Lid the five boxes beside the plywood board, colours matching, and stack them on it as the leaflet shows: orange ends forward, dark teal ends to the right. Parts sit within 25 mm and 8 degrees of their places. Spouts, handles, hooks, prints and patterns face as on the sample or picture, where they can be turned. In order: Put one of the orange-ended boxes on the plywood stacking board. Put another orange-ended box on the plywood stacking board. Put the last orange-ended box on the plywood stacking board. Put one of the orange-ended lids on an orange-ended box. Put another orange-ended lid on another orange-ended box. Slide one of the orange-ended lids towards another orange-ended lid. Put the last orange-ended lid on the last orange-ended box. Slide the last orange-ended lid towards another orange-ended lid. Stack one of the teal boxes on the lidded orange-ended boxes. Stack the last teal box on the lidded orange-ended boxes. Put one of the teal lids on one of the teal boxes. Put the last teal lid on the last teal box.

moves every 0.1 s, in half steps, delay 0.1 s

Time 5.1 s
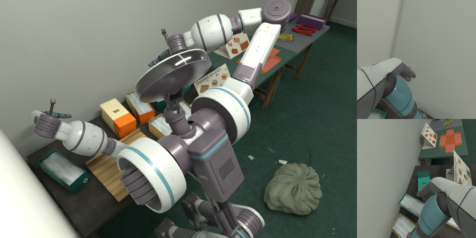C545 R474685544429567519557541571119t521486652i530630654m506630655e605606509 L348709463511563577599497488119t521513652i530370654m506370654e448753433

hold
Rt500498500i500503499m500501500
Rt500490496i500512494m500507496
Rt499481490i500521487m500512492
Rt502475483i500525481m500523483
Rt501478483i500520482m500523482
Rt502487487m500516486
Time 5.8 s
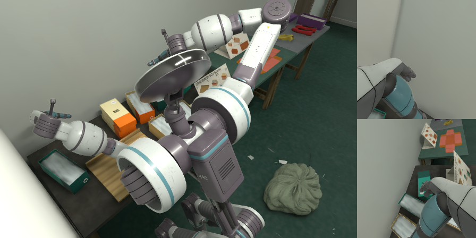C545 R474685544429567519557541571119t522461637i530655636m506652639e605606509 L348709463511563577599497489119t521513652i530370654m506370654e448753433

Rt497494493i500505494m500509492
Rt499498497
hold
R500494500 L500494500
R500482500e506498506 L500482500e491496485
